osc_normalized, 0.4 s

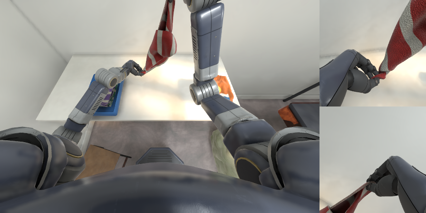R 607 -38 522, 66 9 -74, 73 11 67, 0, tips 15 39 126, 21 52 126, 3 50 126, -13 47 122, -28 49 110. L 578 114 197, 28 -55 -79, -96 -16 -23, 3, tips 16 -38 124, 21 -55 126, 4 -56 126, -13 -51 122, -28 -52 110. Base. Head 0 62. Camera 99 1 666, 47 0 -88, 0 -100 0

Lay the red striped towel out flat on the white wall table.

[0.000, 0.000, 0.000, 0.000, 0.000, 0.000, 1.00, 0.000, 0.000, 0.000, 0.000, 0.000, 0.000, 0.000, 0.000, 0.000, 0.000, 0.000, 0.000, 0.000, 0.000, 0.000, 0.000, 0.000, 0.000, 0.000, 0.000, 0.000, 0.31, -0.005, 0.109, 0.007, 0.005, -0.093, -0.001, 0.004, -0.074, -0.001, 0.007, -0.071, -0.002, 0.007, -0.092, -0.006, 0.000, 0.000, 0.000, 0.000, 0.000]
